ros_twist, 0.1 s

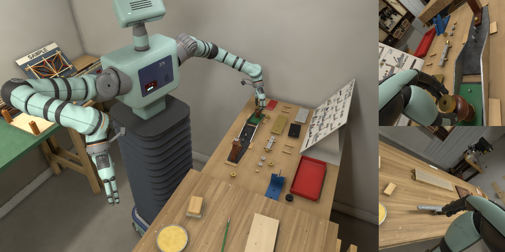R 396 -465 421, 0 0 -100, 87 -50 0, 81, tips 13 -10 103, 18 89 104, 3 90 105. L 262 567 88, -2 0 -100, -90 45 1, 31, tips 12 -18 104, 20 -61 105, 5 -61 105. Base. Camera 946 -677 1081, -55 54 -63, 72 69 -5

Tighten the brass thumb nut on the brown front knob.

right_twist: {linear: {x: -0.005, y: -0.002, z: 0.001}, angular: {x: 0.00, y: 0.00, z: 0.00}}
right_gripper: {position: 0.081}
right_thumb: {thumb_x: 0.000, thumb_y: 0.000, thumb_z: 0.000}
right_index: {index_x: 0.000, index_y: 0.000, index_z: 0.000}
right_middle: {middle_x: 0.000, middle_y: 0.000, middle_z: 0.000}
left_twist: {linear: {x: -0.001, y: -0.005, z: -0.001}, angular: {x: 0.01, y: 0.01, z: 1.85}}
left_gripper: {position: 0.030}
left_thumb: {thumb_x: 0.000, thumb_y: 0.000, thumb_z: 0.000}
left_index: {index_x: 0.000, index_y: 0.000, index_z: 0.000}
left_middle: {middle_x: 0.000, middle_y: 0.000, middle_z: 0.000}
cmd_vel: {linear: {x: 0.000, y: 0.000}, angular: {z: 0.00}}
